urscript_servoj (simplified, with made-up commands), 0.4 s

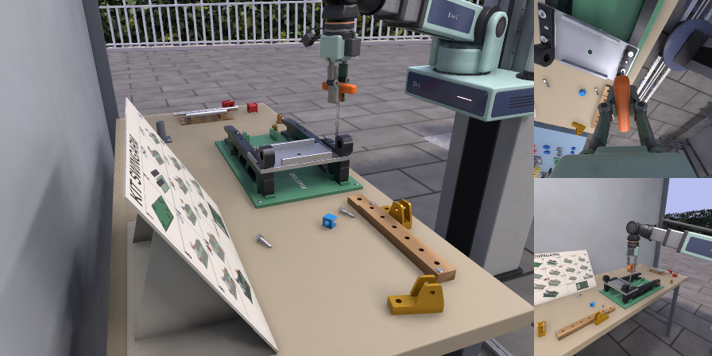R joints -18 102 49 49 1 -101 84, 568 176 1015, -1 2 -100, -91 -42 0, 16. Torso joints 642. Base. Camera 1010 989 1237, -28 -86 -43, -95 32 -3
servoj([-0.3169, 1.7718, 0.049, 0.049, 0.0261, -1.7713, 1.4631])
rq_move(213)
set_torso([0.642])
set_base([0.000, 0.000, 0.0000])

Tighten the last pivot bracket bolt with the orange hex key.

servoj([-0.3260, 1.7674, 0.052, 0.052, 0.0135, -1.7829, 0.6291])
rq_move(255)
